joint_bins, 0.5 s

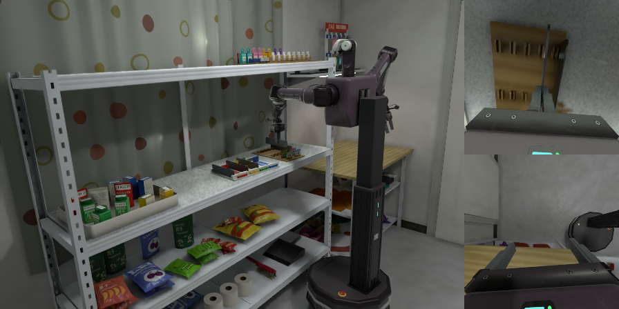R joints 9 137 -75 119 -37 14 78, 72 -592 126, -29 -9 -95, -20 98 -4, 110. L joints 92 6 -110 61 -72 12 148, 572 30 85, 1 -1 -100, 2 -100 1, 3. Torso joints 937. Base. Camera -1055 1798 633, 74 -62 -26, -65 -76 -5

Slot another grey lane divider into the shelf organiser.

128 127 128 126 128 129 128 255 140 206 135 216 132 107 132 0 128 128 128 128
